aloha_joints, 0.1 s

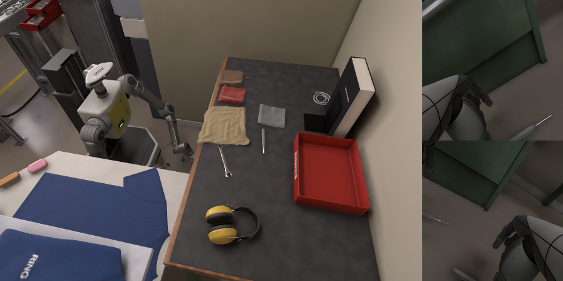R joints -1 14 -39 88 -22 -56 65, 491 -160 102, 1 5 -100, 97 -23 0, 46, tips 11 7 134, 16 91 133, 6 47 80, -11 44 71. L joints 34 19 -77 69 -1 -52 92, 604 51 102, 0 -5 -100, -100 -5 0, 49, tips 11 -7 134, 17 -97 135, 7 -47 80, -11 -44 71. Torso joints 257. Base. Camera 924 -1001 1820, -12 61 -78, 98 18 -1
[0.586, 0.335, -1.344, 1.209, -0.021, -0.911, 1.598, 0.47, 0.011, -0.007, 0.134, 0.017, -0.097, 0.135, 0.007, -0.047, 0.080, -0.011, -0.044, 0.071, -0.022, 0.241, -0.682, 1.539, -0.384, -0.972, 1.129, 0.44, 0.011, 0.007, 0.134, 0.016, 0.091, 0.133, 0.006, 0.047, 0.080, -0.011, 0.044, 0.071, 0.257, 0.000, 0.000, 0.000]

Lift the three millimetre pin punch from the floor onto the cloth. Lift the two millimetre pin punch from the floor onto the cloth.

[0.577, 0.323, -1.343, 1.180, -0.045, -0.895, 1.617, 0.35, 0.014, -0.017, 0.124, 0.017, -0.086, 0.127, 0.007, -0.047, 0.080, -0.011, -0.043, 0.071, -0.014, 0.254, -0.703, 1.521, -0.388, -0.961, 1.162, 0.32, 0.013, 0.017, 0.124, 0.016, 0.081, 0.123, 0.006, 0.047, 0.080, -0.011, 0.044, 0.071, 0.256, 0.000, 0.000, 0.000]
